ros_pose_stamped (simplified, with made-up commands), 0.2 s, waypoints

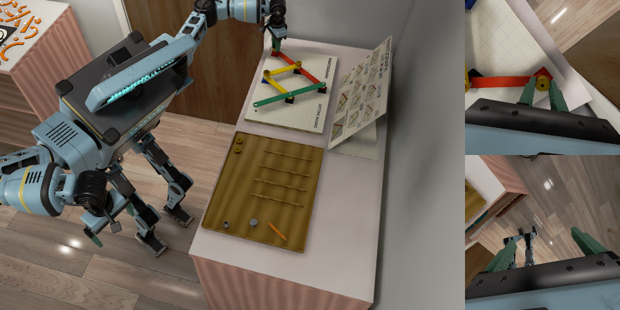R 394 -338 236, 0 0 -100, 0 -100 0, 110. L 192 770 62, 0 0 -100, -87 50 0, 27. Base. Camera 994 -493 1239, -39 45 -80, 78 62 -4
right_pose: {position: {x: 0.3942, y: -0.3380, z: 0.2360}, orientation: {x: -1.000, y: 0.000, z: 0.000, w: 0.000}}
right_gripper: {position: 0.1100}
left_pose: {position: {x: 0.1925, y: 0.7705, z: 0.0623}, orientation: {x: -0.500, y: 0.866, z: 0.000, w: 0.002}}
left_gripper: {position: 0.0270}
base: {forward: 0.0000, left: 0.0000, turn_left: 0.000}

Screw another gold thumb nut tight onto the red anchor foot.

right_pose: {position: {x: 0.3942, y: -0.3380, z: 0.2358}, orientation: {x: -1.000, y: 0.000, z: 0.000, w: 0.000}}
left_pose: {position: {x: 0.1925, y: 0.7699, z: 0.0633}, orientation: {x: -0.453, y: 0.892, z: 0.000, w: 0.002}}
left_gripper: {position: 0.0350}
base: {forward: -0.0003, left: 0.0001, turn_left: 0.000}
